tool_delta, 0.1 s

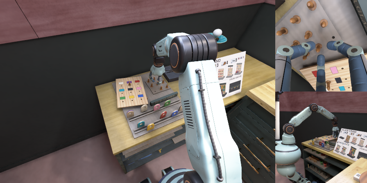R 137 599 630, 6 100 6, -68 9 -73, 28, tips 0 -22 146, 19 11 147, -19 10 147. Base. Camera 697, 0 75 66, 100 0 0

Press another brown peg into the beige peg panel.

R535488508501501506501t500500500i500500500m499500500 B500500500
